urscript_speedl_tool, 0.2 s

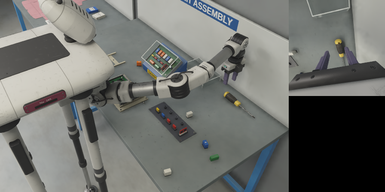R 418 923 1113, 0 100 -1, 84 1 54, 49. Base. Camera 1044, -1 68 74, 100 1 0

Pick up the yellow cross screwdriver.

speedl(in_tool([-0.056, 0.047, 0.149, 0.00, 0.00, 0.00]), a=5)
rq_move(142)
set_base([0.000, 0.000, 0.00])
